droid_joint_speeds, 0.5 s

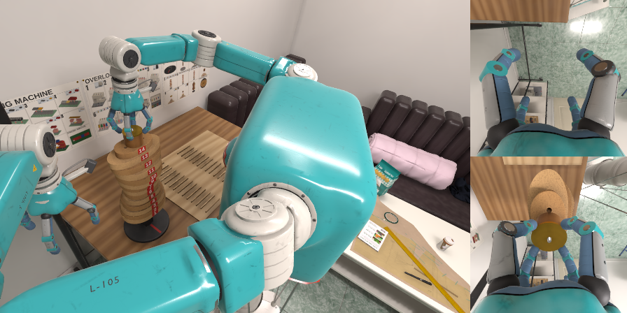R joints 92 27 -67 83 94 -96 -43, 459 -26 468, 1 1 -100, -46 89 0, 52, tips 0 -32 123, 33 0 123, 0 33 123, -32 0 123. L joints 73 66 -64 110 -88 91 -91, 435 265 417, 2 0 -100, -88 -48 -1, 107, tips 0 60 123, 60 0 123, 0 -60 123, -61 0 123. Torso joints 628. Base. Camera 58 477 917, 13 -75 -65, -95 -28 13

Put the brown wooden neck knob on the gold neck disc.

[0.06, 0.02, 0.05, -0.02, 0.05, -0.07, -0.01, 0.48, 0.000, -0.017, 0.000, 0.013, 0.000, 0.000, 0.000, 0.013, 0.000, -0.016, 0.000, 0.000, 0.00, 0.00, 0.00, 0.00, 0.00, 0.00, 0.00, 0.15, 0.000, 0.000, 0.000, 0.000, 0.000, 0.000, 0.000, 0.000, 0.000, 0.000, 0.000, 0.000, 0.000, 0.000, 0.000, 0.000]
